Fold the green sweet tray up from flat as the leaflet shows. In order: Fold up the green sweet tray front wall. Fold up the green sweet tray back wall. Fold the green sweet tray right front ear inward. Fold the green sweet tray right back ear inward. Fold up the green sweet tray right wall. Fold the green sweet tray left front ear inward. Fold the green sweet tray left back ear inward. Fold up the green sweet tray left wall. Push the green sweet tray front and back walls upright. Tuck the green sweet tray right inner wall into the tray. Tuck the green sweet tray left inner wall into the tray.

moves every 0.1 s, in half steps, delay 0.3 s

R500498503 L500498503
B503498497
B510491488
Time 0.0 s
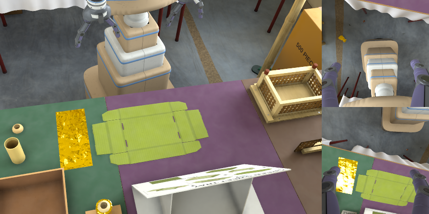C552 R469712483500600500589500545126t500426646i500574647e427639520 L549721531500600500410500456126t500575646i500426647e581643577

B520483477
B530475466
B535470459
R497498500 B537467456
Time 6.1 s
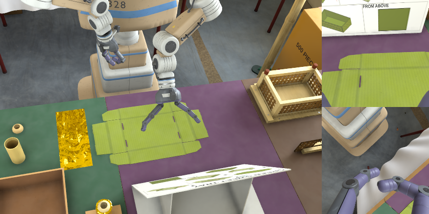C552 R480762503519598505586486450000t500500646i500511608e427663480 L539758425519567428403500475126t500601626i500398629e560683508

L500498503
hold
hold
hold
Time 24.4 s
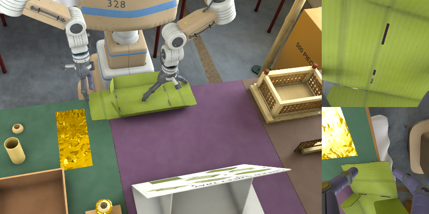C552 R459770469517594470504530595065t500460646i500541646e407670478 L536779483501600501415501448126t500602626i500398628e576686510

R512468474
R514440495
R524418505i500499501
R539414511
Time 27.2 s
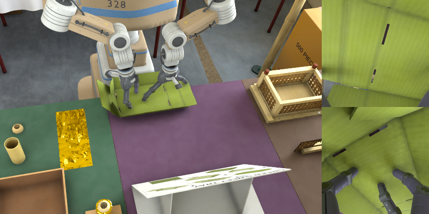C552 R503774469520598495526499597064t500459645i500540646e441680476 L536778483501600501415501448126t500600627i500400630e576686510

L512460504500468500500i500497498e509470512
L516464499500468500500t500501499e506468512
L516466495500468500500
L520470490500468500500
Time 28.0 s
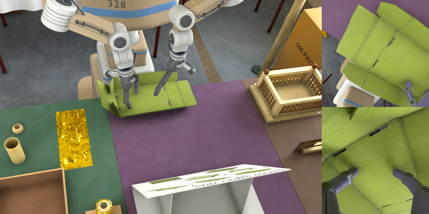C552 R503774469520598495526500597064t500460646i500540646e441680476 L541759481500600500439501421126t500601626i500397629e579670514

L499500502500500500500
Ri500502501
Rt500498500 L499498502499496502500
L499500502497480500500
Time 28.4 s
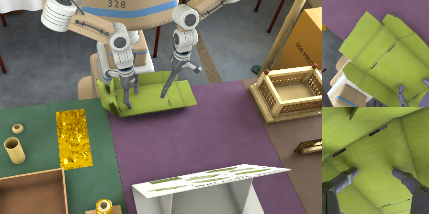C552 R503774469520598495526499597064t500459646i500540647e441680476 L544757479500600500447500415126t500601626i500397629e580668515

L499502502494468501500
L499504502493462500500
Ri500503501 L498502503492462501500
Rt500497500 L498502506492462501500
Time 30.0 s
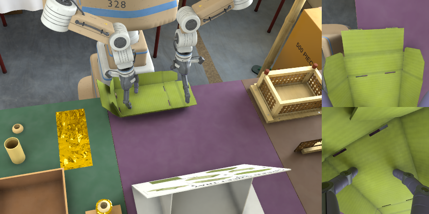C552 R503774469520598495526500597065t500459646i500540646e441680476 L549768482504599486526486405126t500601626i500397629e587674516

L500510493522500507500
hold
L499500502504500501500i500501500
hold
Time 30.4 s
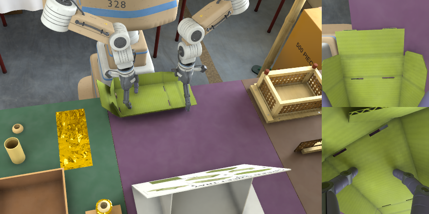C552 R503774469520598495526500597065t500459646i500540646e441680476 L550771479499600502526502404126t500601626i500397628e585678514

Ri500504502
hold
L499496502497500500500t500488510i500500499
L498494506496500499500i500499500
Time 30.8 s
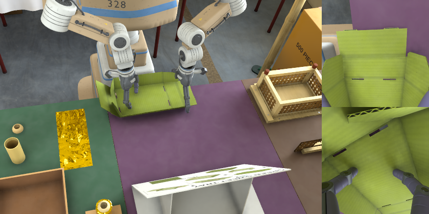C552 R503774469520598495526500597065t500459646i500540646e441680476 L550771479499600506526506404126t500601626i500400630e583679513

L497492508494500498500t500488510i500499499
L497494508494500498500t500501500i500504503
L498494509496500499500t500499500i500510506
L498492509496500499500t500495502i500514509
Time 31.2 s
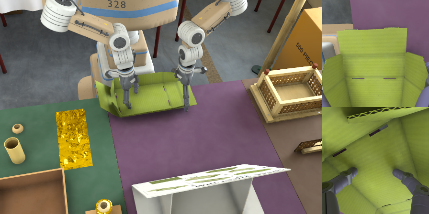C552 R503774469520598496526499597065t500459646i500540647e440680476 L549771479499600504526504404126t500591635i500400630e583678513

L497492508t500492504i500514509
Ri500505501 L496496505498500499500t500492504i500514507
Lt500490506i500514506
Lt500491505i500510504
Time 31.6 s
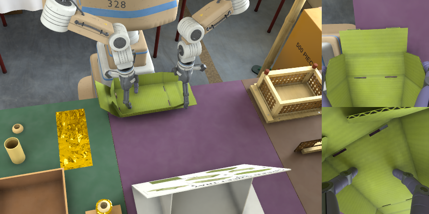C552 R503774469520598496526499597065t500459646i500540647e440680476 L549770481500600501526501403126t500588637i500409636e585677514

L494498501t500493504
L488498499t500486507i500514507
L480500497t500485507i500516507
L478500496t500487505i500516507
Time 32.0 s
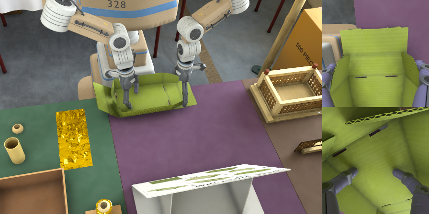C552 R503774469520598496526499597065t500459646i500540647e440680476 L549769481500600500526500403126t500578643i500422642e585677514

L478500496t500491501i500512504
L480498497t500493500i500510503
L480498497t500495499
Ri500505500 L478498496t500496499i500508500
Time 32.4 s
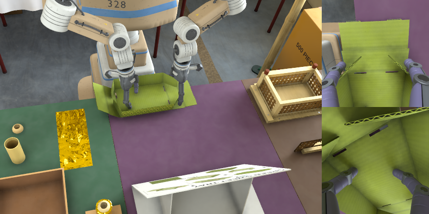C552 R503774469520598496526499597065t500459646i500540647e440680476 L545770480500600500526500403108t500562650i500437649e582678513

L478498496t500496499i500508499
L478498496t500495499i500508499
Ri500505501 L480498497t500494499i500507499
L481498496t500493499i500507498
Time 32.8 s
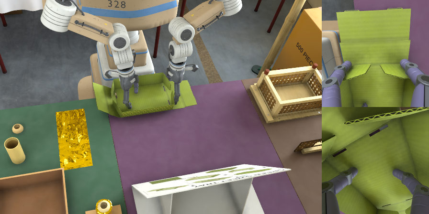C552 R503774469520598495526499597065t500459646i500541646e440680476 L541770479500600500526500403091t500555649i500447651e578678512

L478498496t500493499i500508498
L478500496t500491498i500509497
L478500496t500487498i500512497
L481498496t500486498i500513497
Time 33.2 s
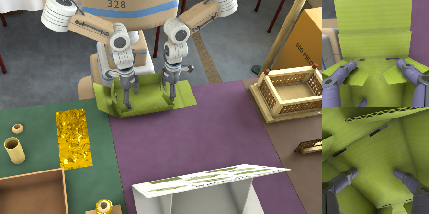C552 R503774469520598495526500597065t500459646i500541646e441680476 L537770478500600501526501403076t500548648i500456650e574678511

L484498498t500488498i500513497
Lt500496500i500505499
Lt500502501i500498501
Lt500505501i500494501
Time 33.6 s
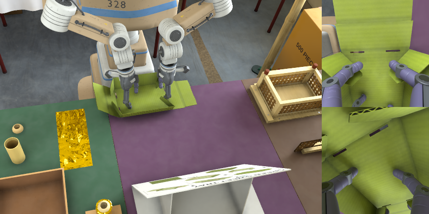C552 R503774468520598495526500597065t500459646i500541646e441680476 L532770476500600500526500403044t500531645i500471646e570679510

Ri500505502 Lt500505500i500493501
Lt500504500
Lt500503501i500495501
Lt500503501
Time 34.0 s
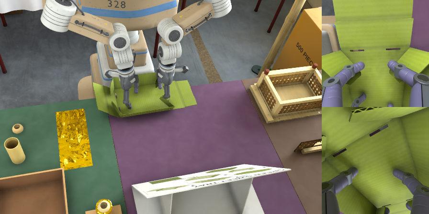C552 R503774468520598495526500597065t500459646i500541646e441680476 L532770476500600500526500403044t500532645i500471646e569679510

Li500497500
L503498502
L524496508t500502500i500497500
Ri500505501 L551496515t500503500i500496500
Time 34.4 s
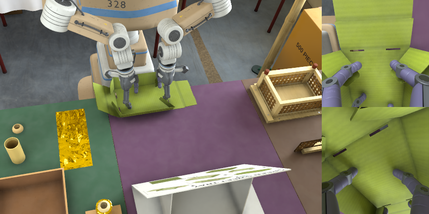C552 R503774468520598496526499597066t500459646i500541647e440680476 L532770476500600500526500403053t500536646i500466647e569679510

L567496520t500504500i500495500
L571496522498498499500t500504500i500496500
L567492527487492501500e577486530
L566490536476482502500t500501500
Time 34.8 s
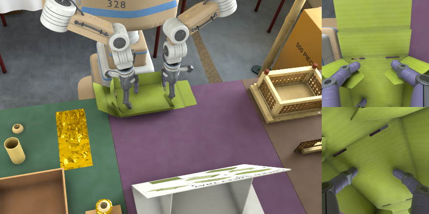C552 R503774468520598496526499597066t500459646i500541647e440680476 L539770478500600500526500403058t500538646i500463646e574679510

Rt500499501 L564490547469476505500
L560494554468476504500
L541498562468476504500
Rt500499500 L526504569468476504500
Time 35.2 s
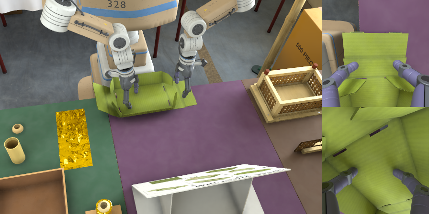C552 R503774468520598496526499597066t500459646i500541647e440680476 L553769484499599488534489407064t500541646i500460646e591676517

L510524550480486503500
L503542522
Ri500506500 L505538486500498500500
L511518461
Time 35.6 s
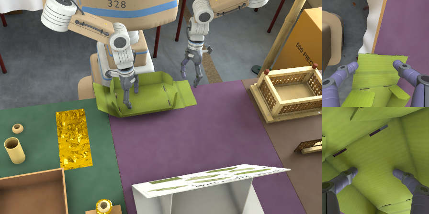C552 R503774469520598495526499597066t500459646i500540647e440680476 L561769496500594466550470418064t500541646i500460646e606677526

L506482465e504490505
Ri500505501 L497452483e494458505
L482424494e485440504
L469414495e474436501
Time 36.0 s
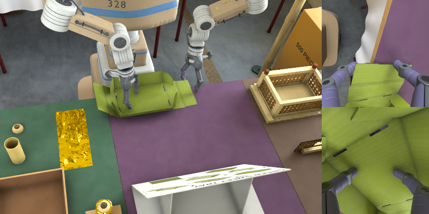C552 R503774468520598495526500597066t500459646i500541646e441680476 L562776493501594465551470419064t500541646i500460646e607684526

Rt500499500i500505501 L451414489
L436424485
L424442482
L417462481
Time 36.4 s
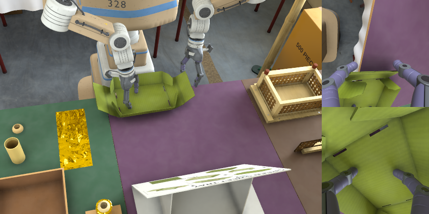C552 R503774468520598495526500596066t500459646i500541646e441680476 L558761490500594465551469419066t500541646i500459646e605673527

L420480481
L427494484
L439504488
L453508490i500500501
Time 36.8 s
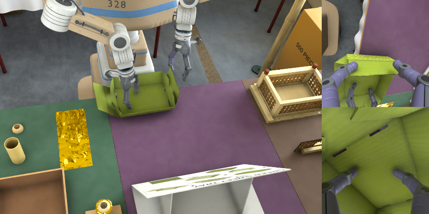C552 R503774468520598495526499597066t500459646i500541646e441680476 L543751486501594465551470419065t500541646i500459646e591664522

L472506494
hold
L498500503i500499500
Ri500504502
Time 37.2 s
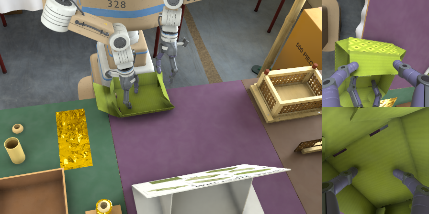C552 R503774468520598495526500597066t500459646i500541646e441680476 L532752483501594465551470419064t500541646i500460647e579665517

L499496502t500504500i500494500
L496474499t500516500i500479499e497476510
L491452498500502500500t500527500i500463497e491452523
L490476493504508501500t500531497i500452489e495472514
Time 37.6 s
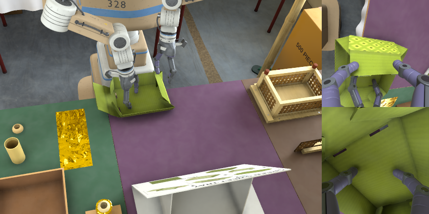C552 R503774468520598495526499597066t500459646i500541646e441680476 L531752483501594465551470419063t500541646i500461647e578665516

L491524486509516504500t500533489i500457481e506518492
L491552481511522505500t500533480i500470482
L487558483512524507500t500522484i500486489
L485556489512524507500t500511490i500496497
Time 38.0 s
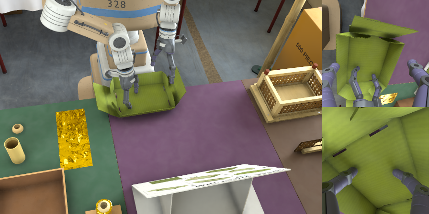C552 R503774469520598496526499597066t500458646i500540647e440680476 L529748481499594467548472417126t500573645i500417642e576659519

L484556491511522505500
Ri500505501 L486548495508516503500
L491540496508512503500
L499526477512508504500
